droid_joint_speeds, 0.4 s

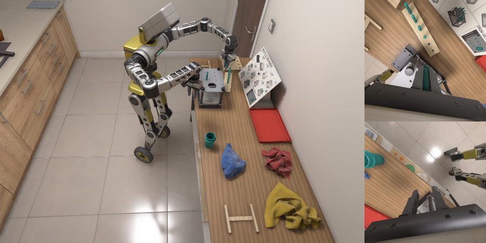R joints 102 39 -92 103 -79 94 162, 430 -142 228, 0 0 -100, -99 13 0, 33. L joints 104 44 -99 79 99 -92 -86, 521 264 222, 1 0 -100, 85 -52 0, 11. Torso joints 470. Base. Camera 825 -1172 1238, -27 60 -76, 90 44 3

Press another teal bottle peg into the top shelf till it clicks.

[0.00, 0.00, 0.00, 0.00, 0.00, 0.00, 0.00, 0.70, 0.03, 0.03, 0.10, 0.81, 0.05, 0.04, 0.75, 1.00, 0.001, 0.000, 0.000, 0.000]
